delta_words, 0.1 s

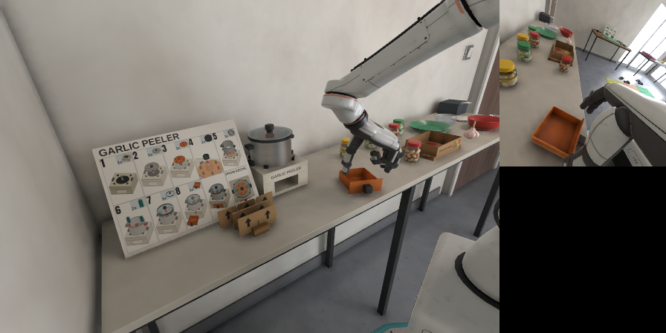R 354 373 724, -2 98 17, 100 0 7, 112, tips 21 -1 177, 34 133 178, 9 133 178, -14 57 93, -30 55 84. Base. Camera 463, -4 42 91, 100 8 0

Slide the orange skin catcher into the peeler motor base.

R left 1 down 15 away 6 tipaway 0t500500500i500500500m500500500r500500500l501500500 B500500500
